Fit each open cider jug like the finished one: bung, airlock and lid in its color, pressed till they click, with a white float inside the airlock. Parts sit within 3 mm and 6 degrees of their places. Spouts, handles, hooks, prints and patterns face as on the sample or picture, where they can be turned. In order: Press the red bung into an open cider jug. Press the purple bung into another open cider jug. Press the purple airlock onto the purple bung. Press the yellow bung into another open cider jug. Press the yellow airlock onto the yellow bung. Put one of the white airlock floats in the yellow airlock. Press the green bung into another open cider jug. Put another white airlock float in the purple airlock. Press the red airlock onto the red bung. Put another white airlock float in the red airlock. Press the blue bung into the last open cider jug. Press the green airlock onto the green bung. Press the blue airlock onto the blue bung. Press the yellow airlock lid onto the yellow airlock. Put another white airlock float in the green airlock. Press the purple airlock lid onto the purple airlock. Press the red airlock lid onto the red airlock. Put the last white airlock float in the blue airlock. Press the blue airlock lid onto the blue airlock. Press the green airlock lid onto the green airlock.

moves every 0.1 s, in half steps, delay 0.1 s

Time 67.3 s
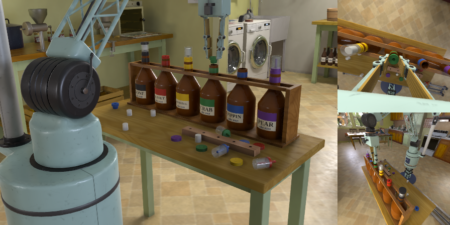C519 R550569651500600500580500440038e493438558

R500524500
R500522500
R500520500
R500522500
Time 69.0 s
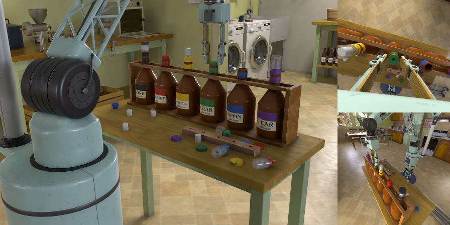C519 R550575651501600500580500440052e493440560

R493478488
R481480461500502500500
R470492436500504500500
R462512417502504499500
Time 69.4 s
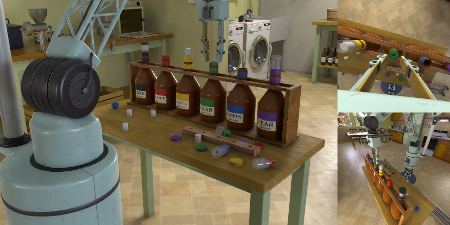C519 R547571646501600500580500440052e492436556

R459530412502504499500
R459546409500506500500
R461554413500508500500
R465562417500506500500
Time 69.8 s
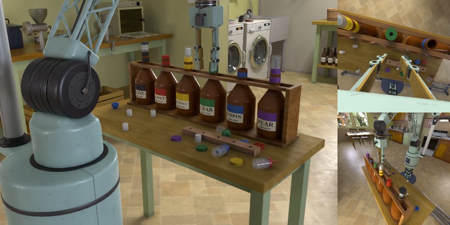C519 R539578628502600503577500437052e486426545

R466568422500506500486
R469574425500506500500
R471578428499508498500
R474582431499506498500
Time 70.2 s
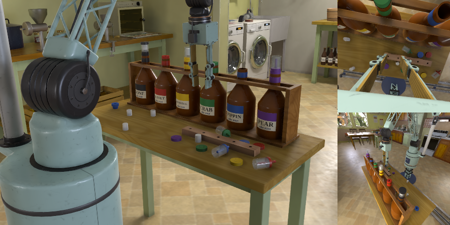C519 R532593612503600504574500433047e485422541

R476586437499506498500
R480588441502506499500
R482590444502506499500
R486588452502506499500
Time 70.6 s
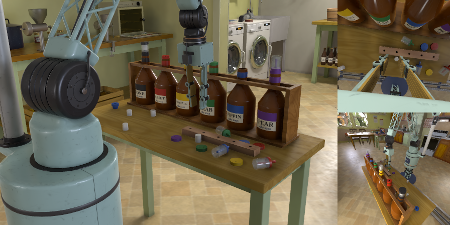C519 R527611599505600506571500430038e488425543

R489584462
R494572474499504498500
R497556481
R498538488500502500500
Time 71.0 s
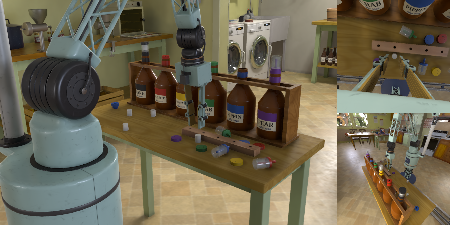C519 R525628591506600506569500427038e495433550

R501524494
hold
R500504500
R500500500
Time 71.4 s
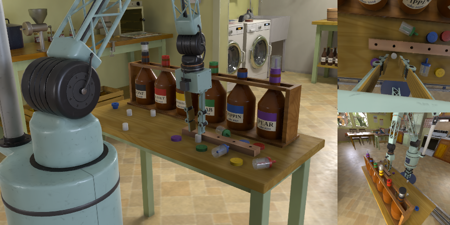C519 R525632590506600506569500427038e498436553

hold
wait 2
R501516502
R501530502
R501534502
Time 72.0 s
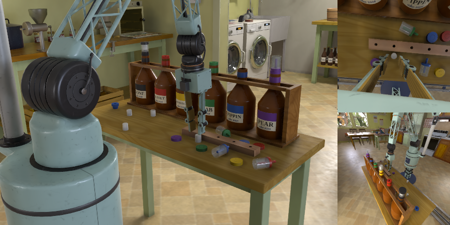C519 R525633590506600506569500427038e498437554

R501522502
hold
R500504500
hold
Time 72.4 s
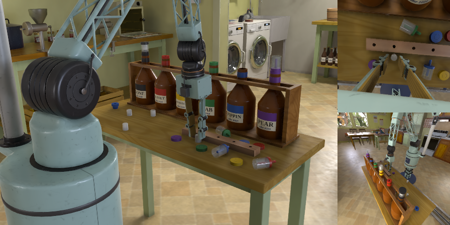C519 R526638591506600506569500427038e500441557

R500500500500500500484
hold
hold
hold
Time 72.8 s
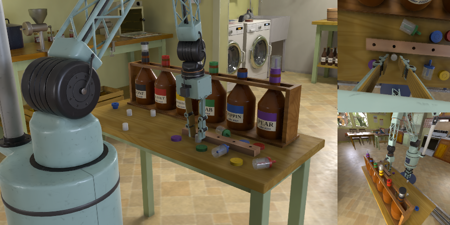C519 R526638591506600506569500427035e500441557

hold
hold
R500494500500500500497
R503480500
R511458501
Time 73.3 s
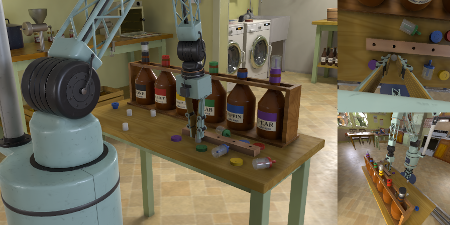C519 R526638591506600506569500427024e500441557

R523434502
R534414500
R543402501
R549398503
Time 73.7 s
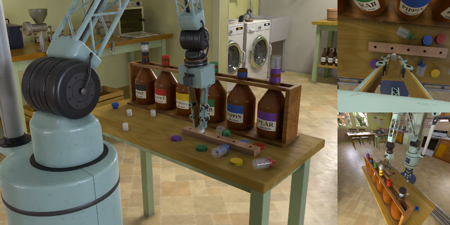C519 R530625591506600506569500427024e497432548

R552400506
R556400505
R559402506499500498500
R562404503
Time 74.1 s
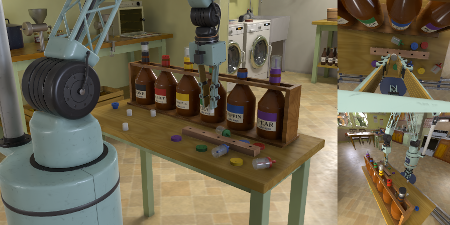C519 R540604592506600507569501427024e493422535

R565408506
R568410506
R570410507
R573412507
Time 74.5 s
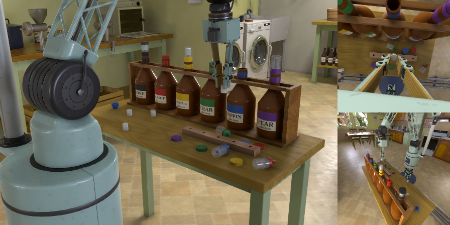C519 R553584593506600506569501427024e492417525

R579416507
R582418508
R583422506
R587428508
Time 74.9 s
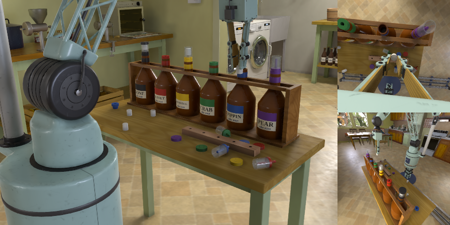C519 R569566594506600506569501427024e494416521

R593432509
R596442509
R596456509
R586476507
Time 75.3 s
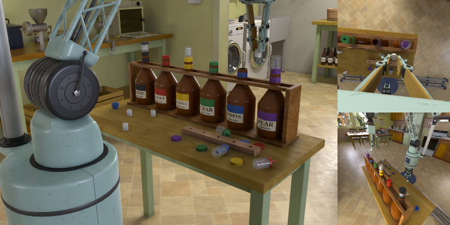C519 R587552596505600506569501427024e501419520

R570500507
R548516504
R525522502
R510516502
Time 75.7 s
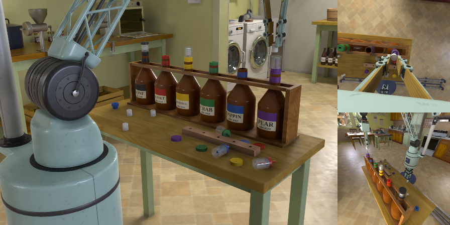C519 R601549597505600506569501427024e510425523

R503508500
hold
hold
hold
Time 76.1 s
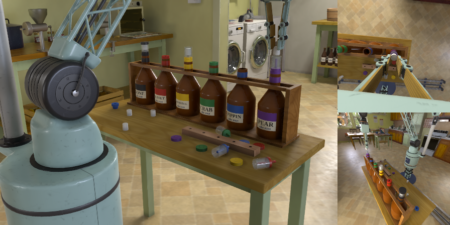C519 R602551597506600506569500427024e511426523

hold
R500508500
R500516500
R501524502
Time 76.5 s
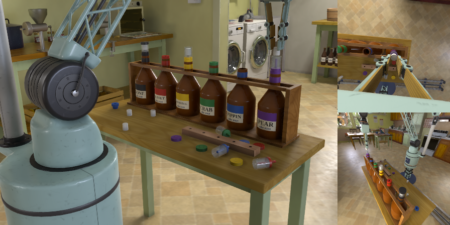C519 R602552597506600506569500427024e511426523

R501524502
R500522500
R500518500
hold
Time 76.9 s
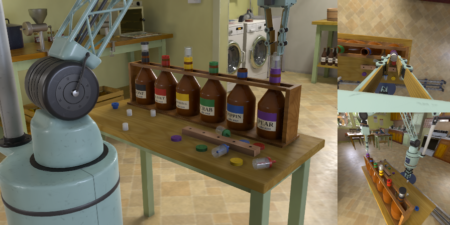C519 R602557597506600506569500427024e512427524

R500504500500500500503
hold
R500500500500500500508
hold
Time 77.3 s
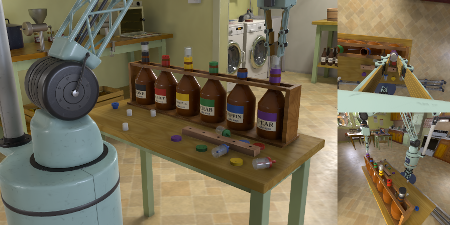C519 R602558597506600506569500427031e512427525

hold
hold
hold
hold
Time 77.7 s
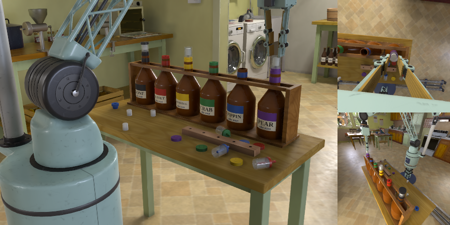C519 R603558597506600506569500427032e512427525

hold
hold
hold
hold
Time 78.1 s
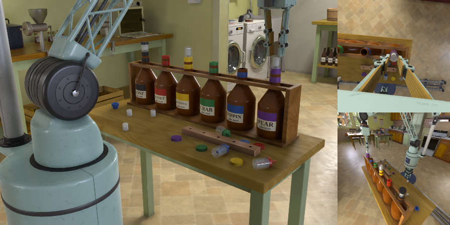C519 R603558597506600506569500427032e512427525

hold
hold
hold
R499490493
R495480481
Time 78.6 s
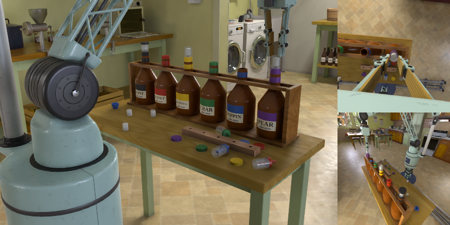C519 R603558597506600506569500427032e512427525

R486480455506506498500
R478492430511510494500
R470512411515514493500
R465532407515518493500
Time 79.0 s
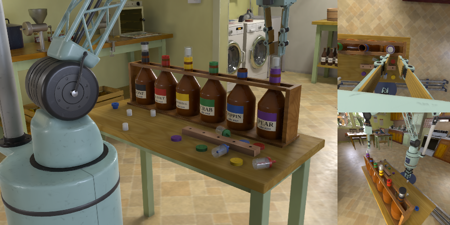C519 R599555586510599510565502424032e507421517

R464554410515522493500
R467564416514522491500
R466570422512522490500
R467574426510520490520
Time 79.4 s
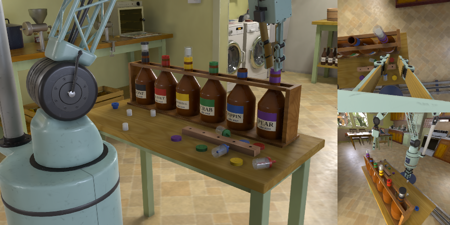C519 R592567568519596520553507416032e499412504

R465580430507520489500
R468582433505522488500
R469586437503522487500
R470586442500518487500
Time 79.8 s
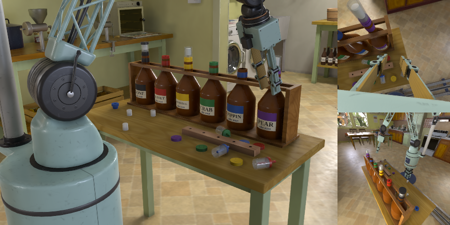C519 R586584554531592523541509409052e498411499

R475578451498514488500
R480570457498510491500
R483570452495510494500
R480578451494512492500
